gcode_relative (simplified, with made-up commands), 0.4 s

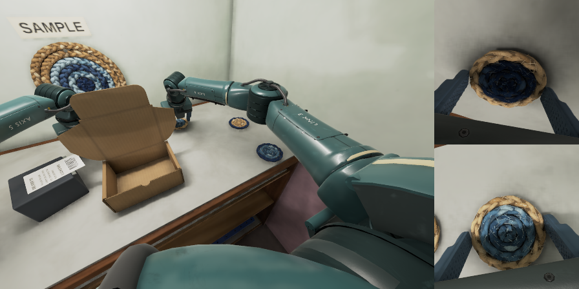R 694 -125 33, 40 4 -91, 8 -100 -1, 94. L 673 190 35, 28 9 -95, -33 94 -1, 95. Base. Camera 105 -37 395, 67 -33 -66, -44 -90 0

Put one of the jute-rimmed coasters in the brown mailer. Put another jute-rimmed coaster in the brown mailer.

T1 G91 G1 X-15.3 Y-20.3 Z66.2 A0.0 B0.0 C0.0 S90.2
T2 G91 G1 X-15.4 Y33.7 Z63.4 A0.2 B0.4 C-1.0 S89.7
